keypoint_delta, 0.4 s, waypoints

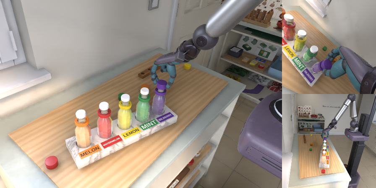R 111 465 693, 0 100 0, -82 0 57, 35, tips 16 20 124, 23 70 125, 6 70 125, -10 43 56, -22 42 51. Base. Camera 1491, 4 60 80, 100 -7 0

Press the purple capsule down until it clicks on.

R496476504517500487481500513t499490500i500512500m500512500r500497505l501498506 B500500500
